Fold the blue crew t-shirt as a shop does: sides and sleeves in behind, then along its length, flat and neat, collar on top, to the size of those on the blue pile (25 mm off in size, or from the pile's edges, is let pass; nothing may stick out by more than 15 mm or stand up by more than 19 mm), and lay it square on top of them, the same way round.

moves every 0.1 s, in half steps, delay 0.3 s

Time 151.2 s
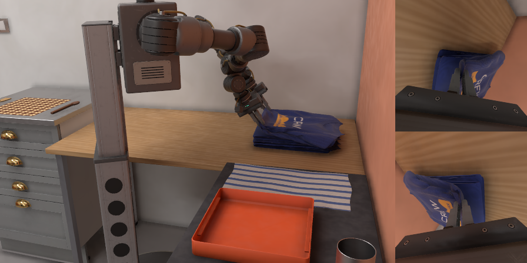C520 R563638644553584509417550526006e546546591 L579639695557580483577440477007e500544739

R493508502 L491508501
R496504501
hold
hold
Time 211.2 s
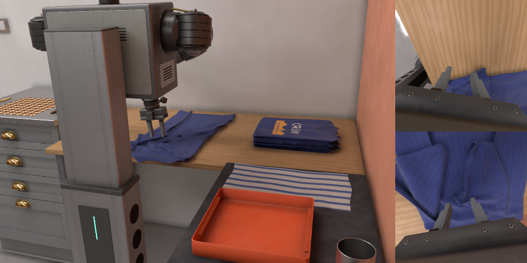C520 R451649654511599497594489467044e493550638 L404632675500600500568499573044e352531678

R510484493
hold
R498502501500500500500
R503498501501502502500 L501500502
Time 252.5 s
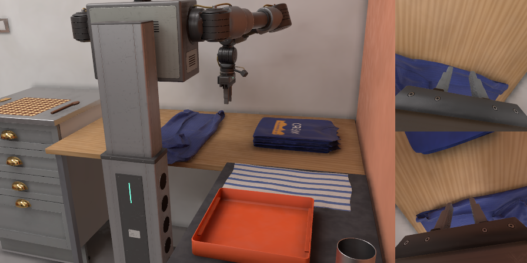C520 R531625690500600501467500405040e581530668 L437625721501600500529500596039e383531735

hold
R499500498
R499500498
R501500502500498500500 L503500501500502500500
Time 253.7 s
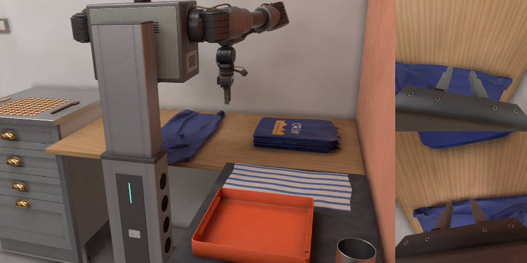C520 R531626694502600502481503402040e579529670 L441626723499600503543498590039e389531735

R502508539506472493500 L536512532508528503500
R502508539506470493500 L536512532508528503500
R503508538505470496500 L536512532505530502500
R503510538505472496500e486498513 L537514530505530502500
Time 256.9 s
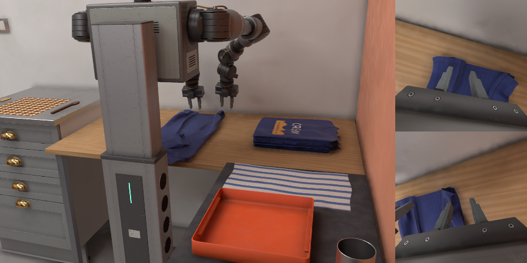C520 R533645746501594534594511467040e561542682 L492652767509595531596500472039e441556717

L503528501
L500522500
L498516501
L500510500
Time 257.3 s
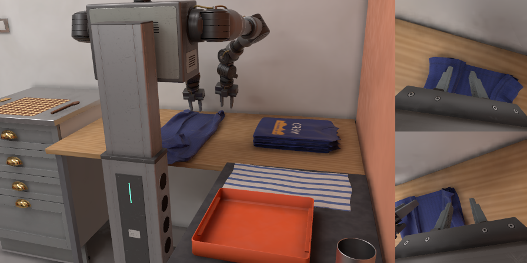C520 R533645746501594534594511466040e561542682 L493656767509595531596500472039e445561712

L500506500502500499496
L498504501
L495502502500500500490
L494502501
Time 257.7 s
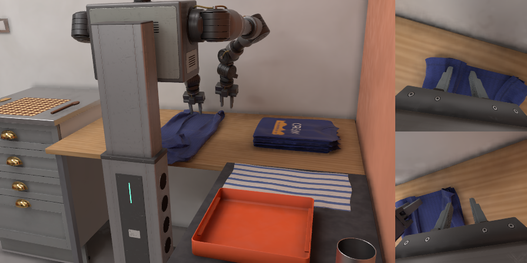C520 R533645746501594534594511466040e561542682 L493660767509595531596500472039e448565708

L494502501499500498493
L494502501
L494502501500500500496
L495502502
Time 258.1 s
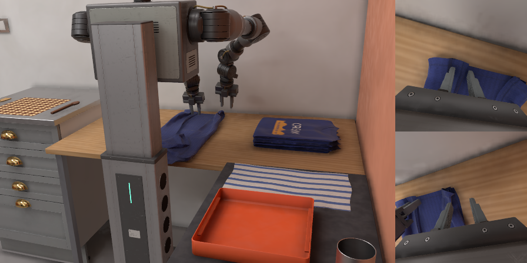C520 R533645746501594534594511466040e561542682 L492660768509595531596500472029e446565709

L495502502500500500495
L494502501
L492502501498500501493
L492502501
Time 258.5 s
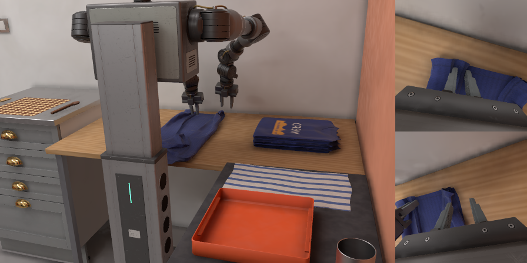C520 R533645746501594534594511466040e561542682 L491660768509595531596500472014e444564712

L494502501500500500495
L495502502
L495502502
hold
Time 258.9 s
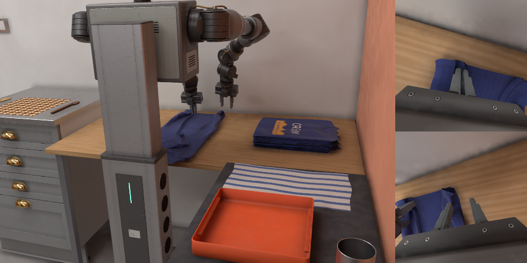C520 R533645746501594534594511466040e561542682 L490660768509595531596500472004e443563712

hold
hold
L497496499
L497488499499500498500
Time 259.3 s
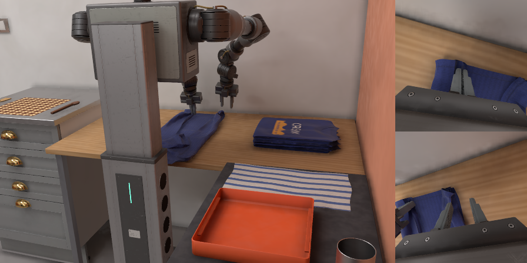C520 R533645746501594534594511466040e561542682 L489660769509595531596500472002e442563713

L494478501498500496500
L492472501498500496500
L492466501498500496500
L489464500498500495500
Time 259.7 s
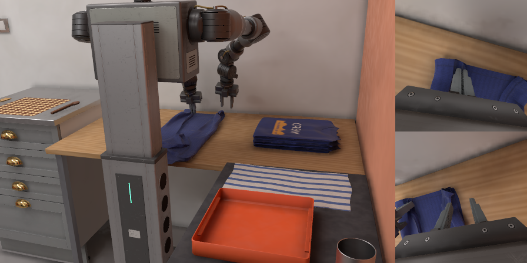C520 R533645746501594534594511466040e561542682 L489659768509595531596500472002e440562715

L485462500497500493500
L479466503497500493500
L475468502497500493500
L471470504499500492500
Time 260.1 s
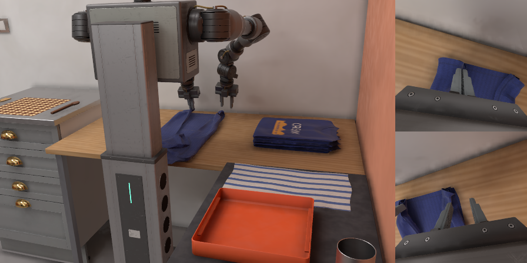C520 R533645746501594534594511466040e561542682 L487652769512595530596496472002e433555722

L469474505499500492500
L469478505496500491500
L469484505496500491500
L471488504497500493500
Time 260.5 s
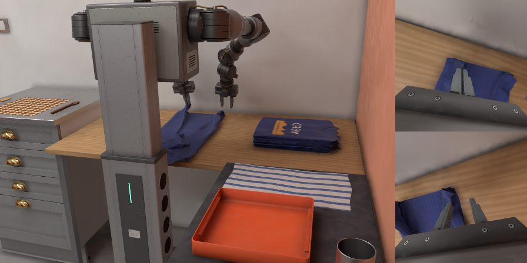C520 R533645746501594534594511466040e561542682 L482645769518594529596490472002e421549728

L477492501498500495500
L485494500498500495500
L492498501
hold
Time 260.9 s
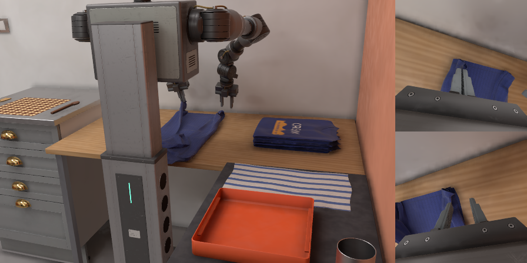C520 R533645746501594534594511466040e561542682 L475642770523594527595484473002e409546732

L500500500
hold
hold
hold
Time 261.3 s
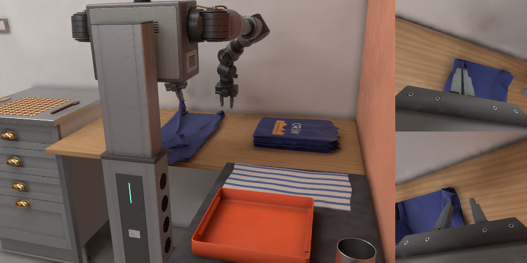C520 R533645746501594534594511466040e561542682 L474642771525593526595483473002e407546733

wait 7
L496498500501500497500
L489496500500500496500
L482496499498500495500
L478494501498500495500
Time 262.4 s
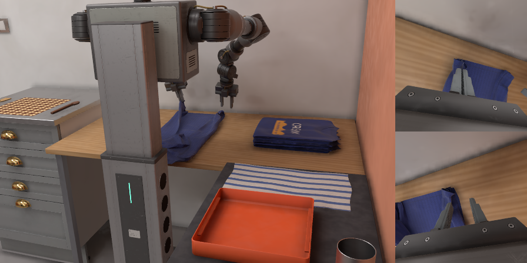C520 R533645746501594534594511466040e561542682 L474642770525593526595483473002e407546733

L475494502497500493500
L472496501499500492500
L472500501499500492500
L473502503498500495500
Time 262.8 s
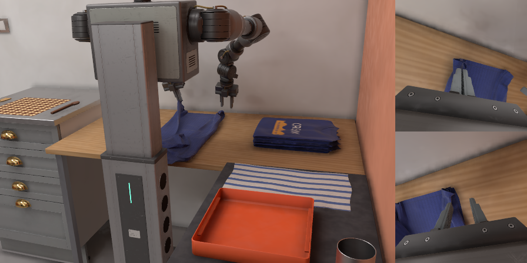C520 R533645746501594534594511466040e561542682 L471641771528593525594480473002e401546733

L476502506498500495500
L478502505
L486502504
L498500501
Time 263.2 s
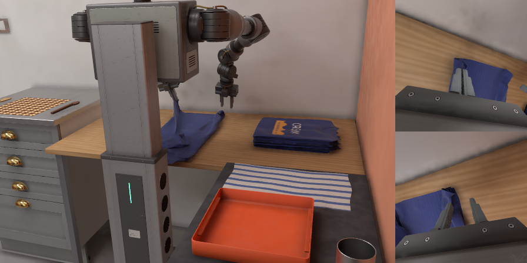C520 R533645746501594534594511466040e561542682 L465641771532592524593474473002e393546734

L516498497502500504500
L533494495502500510500
L545492493504500514500
L551494493504500514500
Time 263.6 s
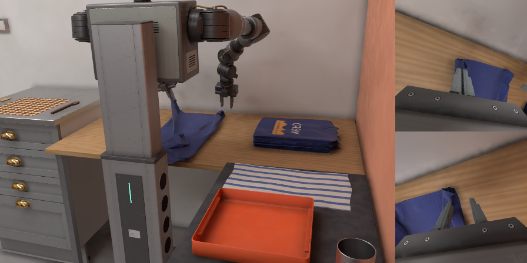C520 R533645746501594534594511466040e561542682 L462641772533591524593473473002e390546734

L550500494504500514500
L547506493503500512500
L547514493505500511500
L545518493504500509500
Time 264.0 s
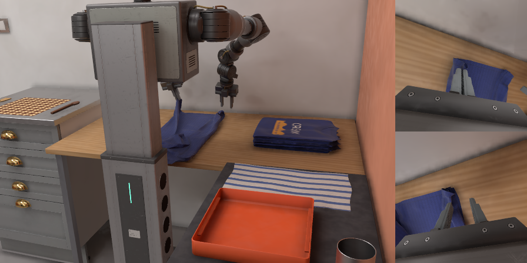C520 R533645746501594534594511466040e561542682 L471640771526593526594481473002e402545734

L543520494503500507500
L539522494502498505500
L535526491502500505500
L532526493502500505500
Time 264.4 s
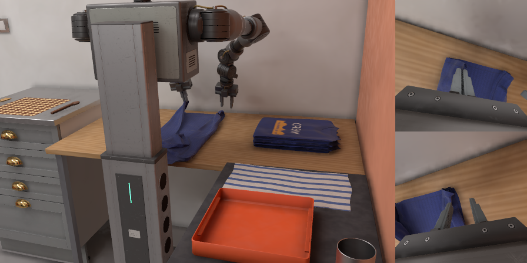C520 R533645746501594534594511466040e561542682 L480642769519594528595489472002e417547730

L526526495
L523526497501500502500
L520526496501500502500
L517526495502500504500
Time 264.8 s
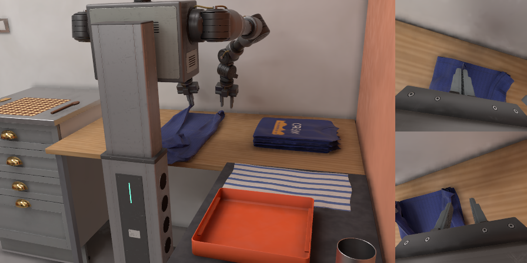C520 R533645746501594534594511466040e561542682 L488648768515595529596494472002e429552724

L512522497
L510520498
L504514500
L502510499
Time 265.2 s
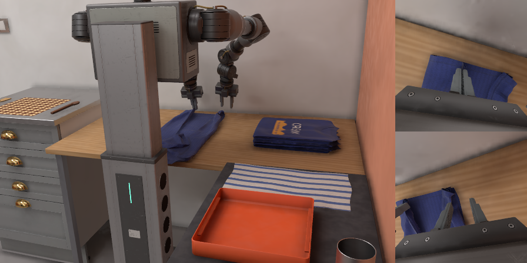C520 R533645746501594534594511466040e561542682 L493654767513595530596496473002e439558717

hold
hold
L500500500
hold
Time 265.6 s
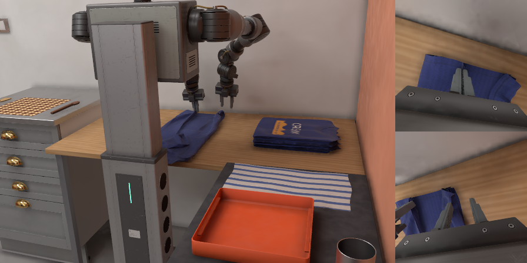C520 R533645746501594534594511466040e561542682 L494656767512595530596496473002e441560715

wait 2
L502504499502500504500
L504508500
L506512499501500506500
L507508501501500506512
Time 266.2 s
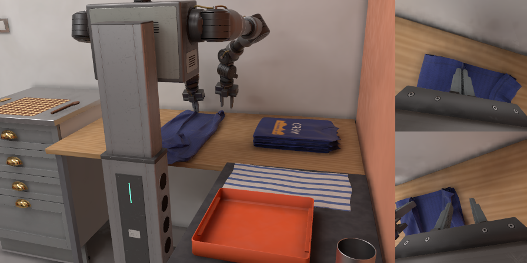C520 R533645746501594534594511466040e561542682 L494657767512595530596496473002e442561714

Le527512471
hold
hold
L498502501500500500514
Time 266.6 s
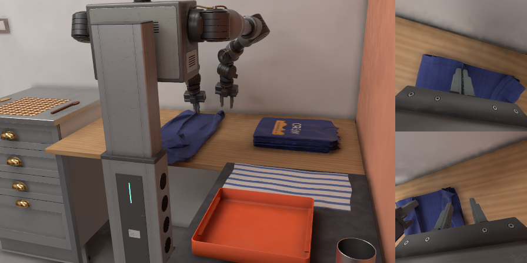C520 R533645746501594534594511466040e561542682 L495659767509595530596500472002e449565706

hold
hold
hold
L500498500502500499511e495498504
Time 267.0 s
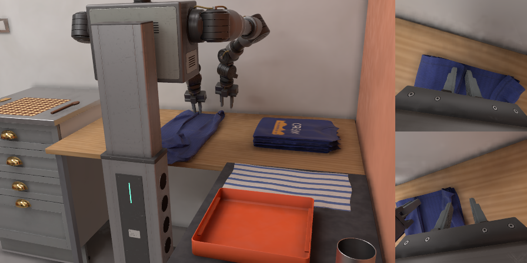C520 R533645746501594534594511466040e561542682 L495659767509595531596500473028e450565706

L500492500e491492510
L499482498e487488521
L501470497e474476535
L500462496498500501500
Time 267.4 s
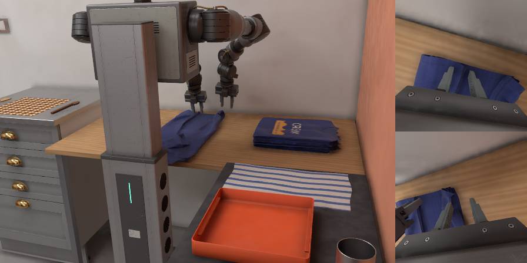C520 R533645746501594534594511466040e561542682 L495659767509595531596500472039e450565706

L493454494
L483450490496500500500
L466446487494500501500
L454448481492500501500
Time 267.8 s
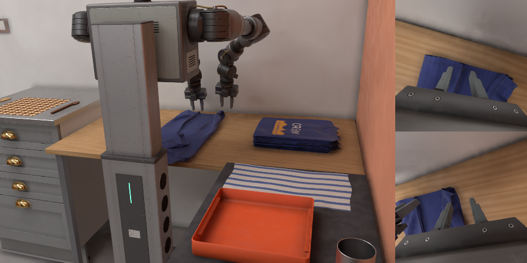C520 R533645746501594534594511466040e561542682 L495653767509595531596500472039e445560712

R495500502 L446454476490500502500
R489502505499500498500 L444462472488500503500
R482506508498500495500 L446468471489500505500e447466528
R475508513497500493500 L450474470491500504500e453468523
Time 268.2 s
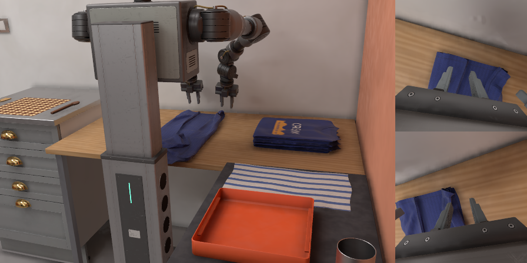C520 R533645746501594534594511466040e561542682 L489642764508596528596500472039e432551723

R473508514497500493500 L448480466490500502500e448478521
R473506514499502494500 L449482463490498502500e448490516
R473508514499502494500 L447482460491500504500e449492513
R473508514497500493500e458518514 L448484457491500504500e452488510
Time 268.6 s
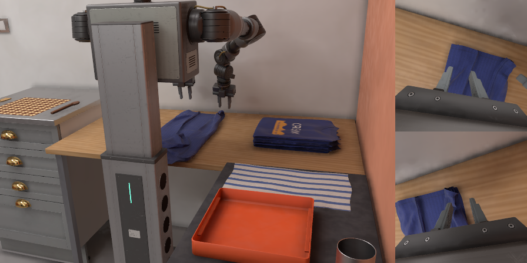C520 R530646748504594533594507466040e555543685 L479635758506597522596500472039e420545730

R473508514497500493500e459524511 L450488456490500502500e456480510
R473506514497500493500e458522509 L453490457492500501500e460474509
R473508514497500493500e454516509 L458492459493500503500e469472505
R476506515499500492500e450512511 L462496464495500502500e474480505
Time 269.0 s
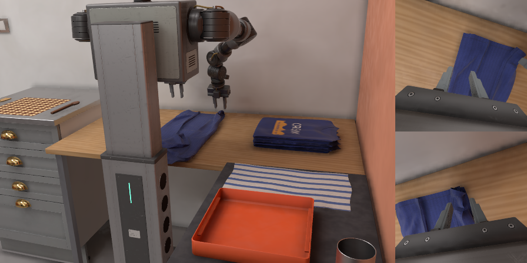C520 R524648751509595531594502466040e547546688 L468631750505599516596500472039e408542733

R481506511 L471500473495500502500
R485504506498500496500 L481500482
R493502503 L492498491
hold
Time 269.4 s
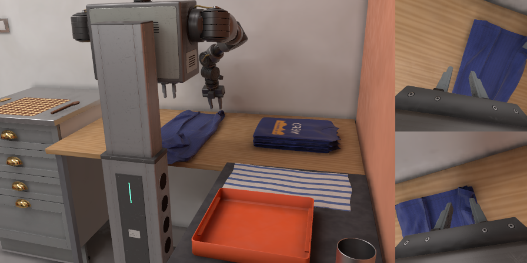C520 R519650754514595529594497466040e537549691 L459630742503599511596500472039e401537734

L499500498
hold
R500502500
R501516502
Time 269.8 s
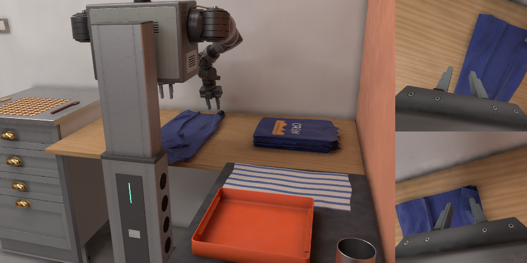C520 R517650755515595528594495466040e533550691 L456629740503599510596500472039e399537735

R500532500
R500538500
R499534498
R500526500
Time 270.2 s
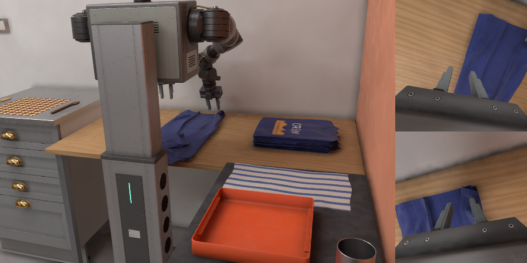C520 R517651755515595529594495466040e532551691 L456630739503599510596500472039e399537735

R500518500
R500510500
R499506498500500500495e504514494
R504504498e508510494
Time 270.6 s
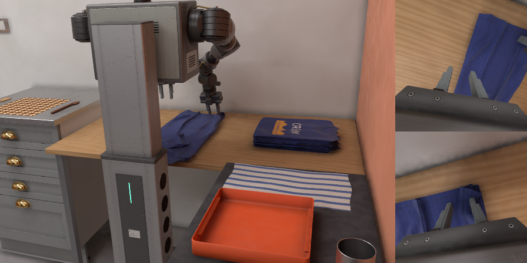C520 R517658755515595528594495466040e529557690 L456630739503599510596500472039e399537735

R505504498500500500490
R504502498
R504502498500500500492
R506502499
